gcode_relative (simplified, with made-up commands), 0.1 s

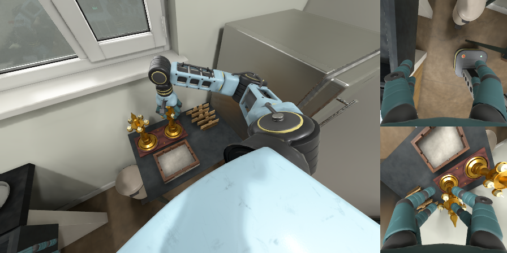R 455 -248 317, 4 -6 -100, 72 69 -1, 29, tips 19 -23 131, 19 22 131, -19 22 131, -19 -22 131. L 339 394 210, 0 0 -100, 0 -100 0, 112, tips 19 66 131, 19 -66 131, -19 -66 131, -19 66 131. Base. Head -43 55. Camera 106 -48 764, 42 -39 -82, -68 -73 0

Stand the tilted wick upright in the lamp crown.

T1 G91 G1 X10.2 Y1.3 Z-4.8 A-0.1 B-0.2 C1.8 S29.3
